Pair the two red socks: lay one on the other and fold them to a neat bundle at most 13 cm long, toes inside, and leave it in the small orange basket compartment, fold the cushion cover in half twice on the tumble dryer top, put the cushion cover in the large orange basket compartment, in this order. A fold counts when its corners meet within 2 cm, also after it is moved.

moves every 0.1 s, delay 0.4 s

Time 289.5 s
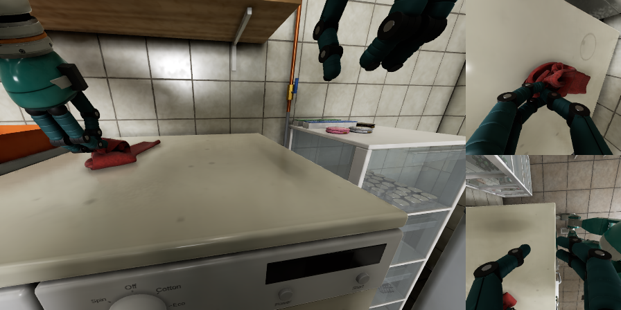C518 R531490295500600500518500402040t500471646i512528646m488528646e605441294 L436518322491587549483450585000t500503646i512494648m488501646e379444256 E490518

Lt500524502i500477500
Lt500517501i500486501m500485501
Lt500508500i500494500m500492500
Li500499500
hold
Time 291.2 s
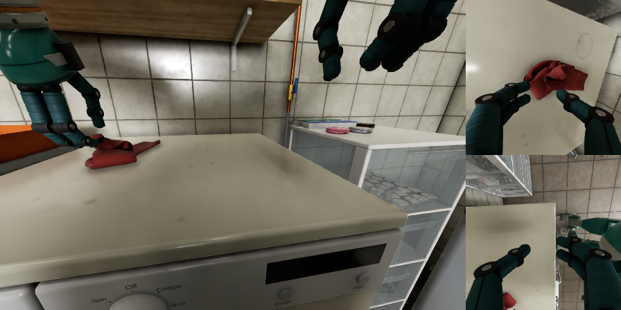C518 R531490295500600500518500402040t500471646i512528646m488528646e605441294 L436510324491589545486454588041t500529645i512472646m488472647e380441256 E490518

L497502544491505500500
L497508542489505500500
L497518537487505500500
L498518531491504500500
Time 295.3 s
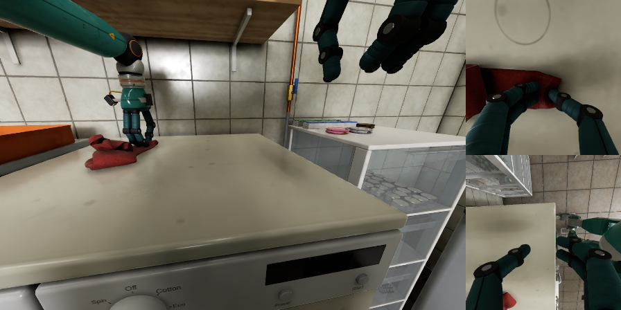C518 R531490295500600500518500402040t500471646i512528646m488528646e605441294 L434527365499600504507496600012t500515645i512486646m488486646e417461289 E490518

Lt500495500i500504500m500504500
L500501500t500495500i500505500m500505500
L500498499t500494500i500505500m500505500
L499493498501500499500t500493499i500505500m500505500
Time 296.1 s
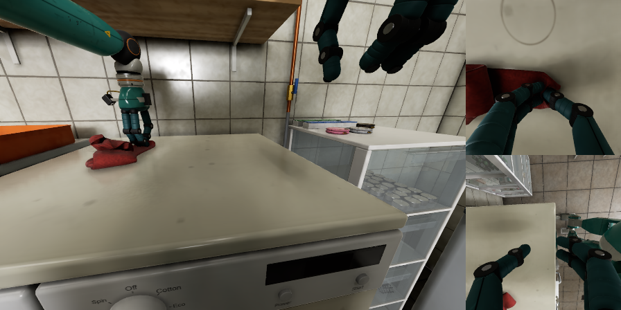C518 R531490295500600500518500402040t500471646i512528646m488528646e605441294 L434526363499600504507496600000t500507647i512494648m488494648e414460288 E490518

L499481478513498499500t500469480e464479470
L500484474510497499500i500524487e470485474
L501489473509497499500m500524487e475488474
L501491471510497499500
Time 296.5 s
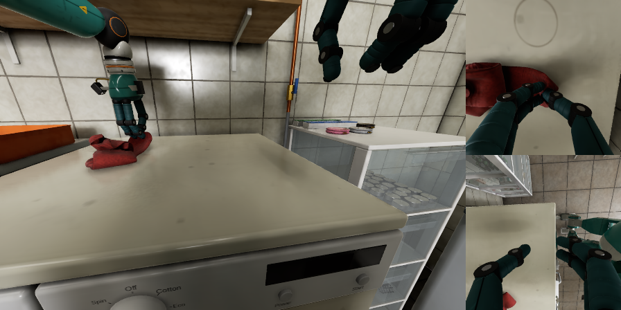C518 R531490295500600500518500402040t500471646i512528646m488528646e606441294 L434517359500598518506482598000t500506647i512495647m488495647e399450278 E490518

L501496470510496500500
L501500470508496500500
L502504471507496500500
L502507471506496500500
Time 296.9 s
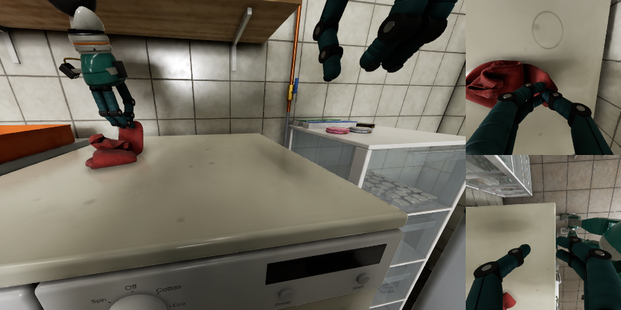C518 R531490295500600500518500402040t500471646i512528646m488528646e605441294 L433511348500594535501465594000t500506646i512495647m488495647e387444266 E490518

L502510473503497500500
L502511476501497500500
L501509483
L501506489501499500500
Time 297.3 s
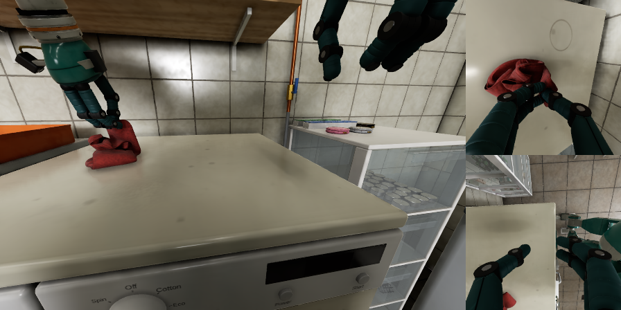C518 R531490295500600500518500402040t500471646i512528646m488528646e606441294 L434510335498588547496453588000t500506646i512495647m488495647e380444257 E490518

L501504495
hold
L500500500
hold
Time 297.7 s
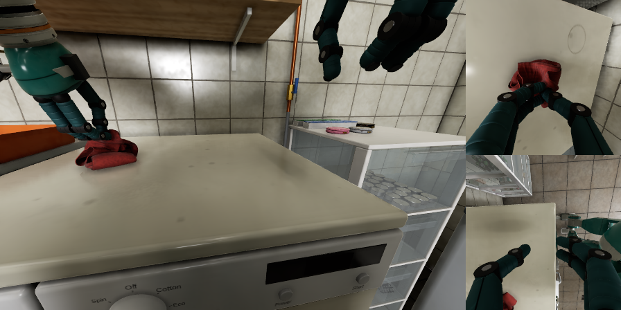C518 R531490295500600500518500402040t500471646i512528646m488528646e605441294 L435514326496587550493450586000t500506646i512495647m488495647e377445254 E490518

hold
hold
hold
hold
hold
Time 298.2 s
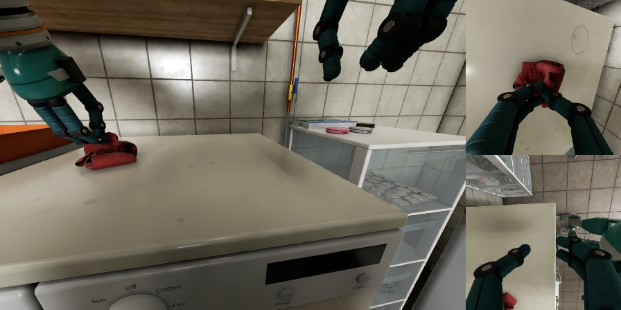C518 R531490295500600500518500402040t500471646i512528646m488528646e605441294 L435515326496586550492450586000t500505646i512495647m488495647e377445254 E490518

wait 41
Lt500473483i500521489m500520489
Lt500490492i500506495m500506495
Lt500512498i500487499m500487499
Lt500521500i500480500m500480500
Lt500524501i500476501m500477501
Lt500515501i500485501m500485501
Lt500505500i500494500m500494500
hold
L500500499499500500500i500501500
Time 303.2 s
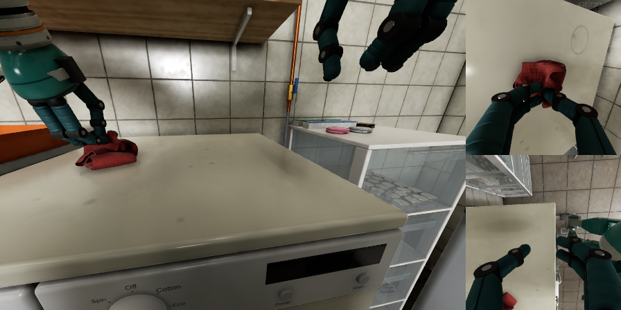C518 R531490295500600500518500402040t500471646i512528646m488528646e605441294 L435515326496586550492450586018t500518645i512483646m488483646e377445254 E490518

L500499497498500500500
L501498494496500500500e502494500
L502497491494500500500
L502497488492500500500
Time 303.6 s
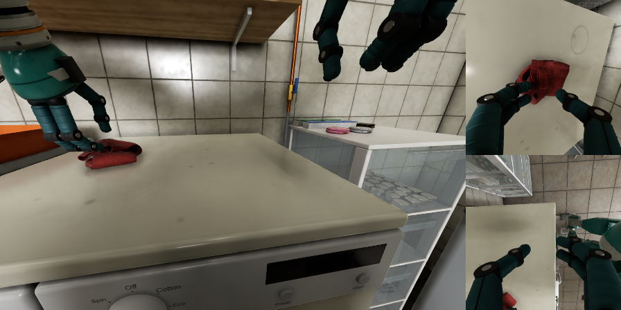C518 R531490295500600500518500402040t500471646i512528646m488528646e605441294 L435515325496587550492450586037t500528646i512473647m488474647e377445254 E490518

L502497487491500499500
L502494489491502499500
L501492493491506500500
L500490498492510502500
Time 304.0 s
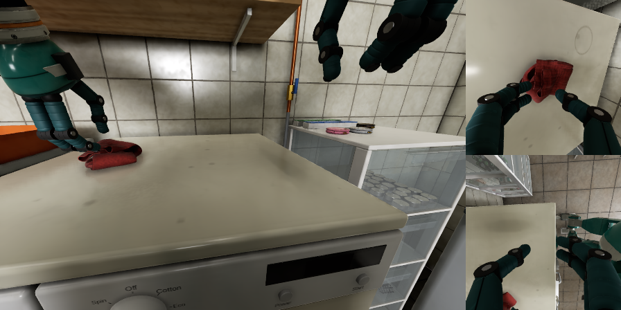C518 R531490295500600500518500402040t500471646i512528646m488528646e605441294 L435514322496590544492456590037t500528646i512474647m488474647e378443254 E490518

L499488503492513503500
L499487507493515503500
L499487508494517503500
L499489507495517503500
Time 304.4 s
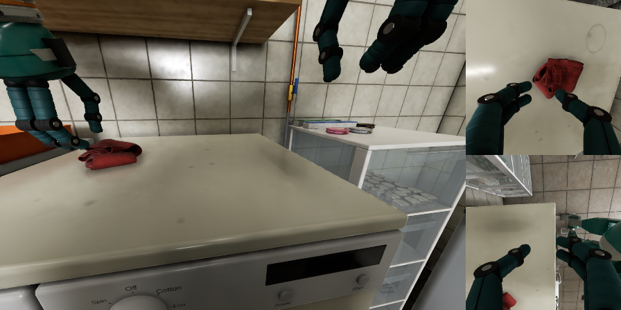C518 R531490295500600500518500402040t500471646i512528646m488528646e605441294 L436512318498595531498469595037t500528646i512474647m488474647e379441254 E490518

L499493506496517503500e506495505
L499496506497518503500
L499497506499518503500
L499497506499518503500
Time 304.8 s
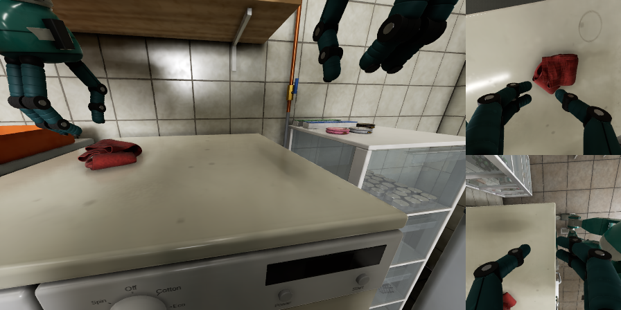C518 R531490295500600500518500402040t500471646i512528646m488528646e605441294 L435506320500598521522479595037t500528646i512474647m488474647e381440257 E490518

L498499506499518504500
L498499506499518504500
L499498506499518503500
L499498506499518503500
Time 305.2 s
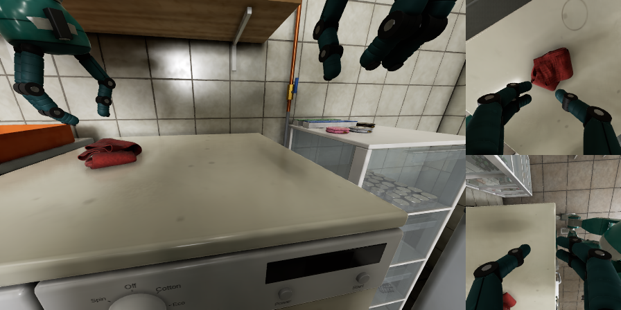C518 R531489295500600500518500402040t500471646i512528646m488528646e605441294 L435504323501598517547484587037t500528646i512474647m488474647e383439259 E490518

L499498506499518503500
L499499506499518503500
L499499505499518503500
L499498505499517503500
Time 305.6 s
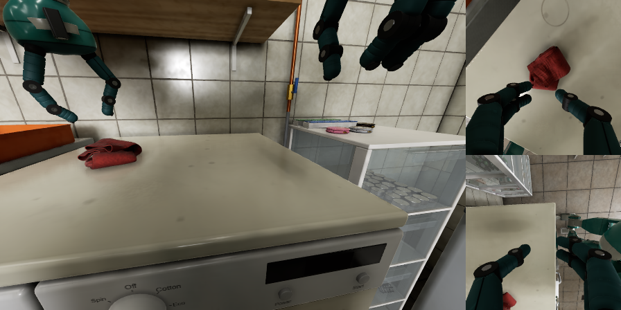C518 R531490295500600500518500402040t500471646i512528646m488528646e605441294 L434503325500599515570489571037t500528646i512474647m488474647e384440261 E490518

L499498506499516503500e505496504
L499499505499514503500e505496504
L500499503500510502500e503499503
L500500502500506501500
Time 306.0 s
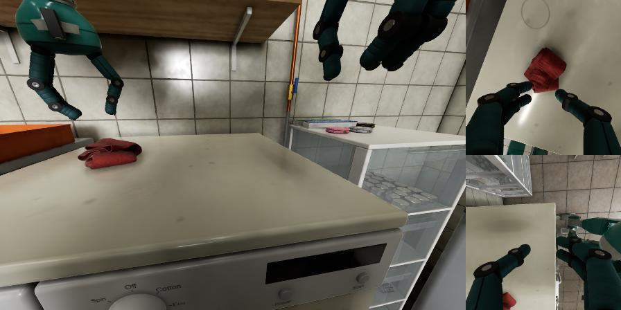C518 R531490295500600500518500402040t500471646i512528646m488528646e605441294 L434502328499599513587494549037t500528646i512474647m488474647e385441263 E490518

hold
hold
hold
Lt500507500i500492500m500493500
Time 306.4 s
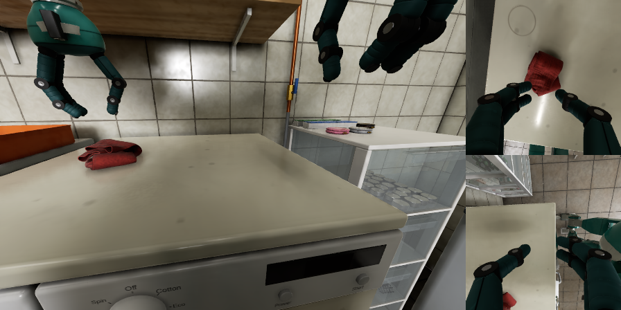C518 R531490295500600500518500402040t500471646i512528646m488528646e605441294 L434502329498599512595498532037t500528646i512474647m488474647e387440264 E490518

Lt500515500i500484500m500484500
Lt500523500i500477500m500477500
Lt500527500i500473500m500473500
Lt500528500i500474500m500472500
Lt500519499i500480499
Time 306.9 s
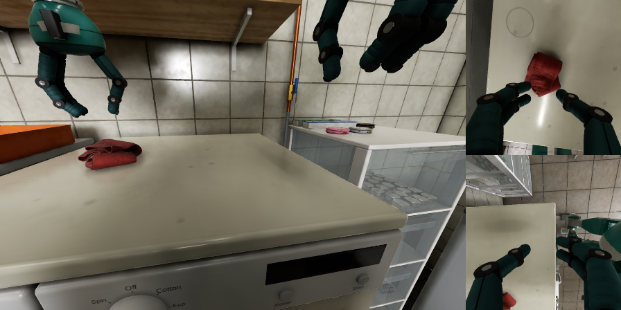C518 R531490295500600500518500402040t500471646i512528646m488528646e605441294 L434502330498599512595498531048t500533646i512468647m488468647e387440264 E490518

hold
Lt500504499
hold
Lt500501500
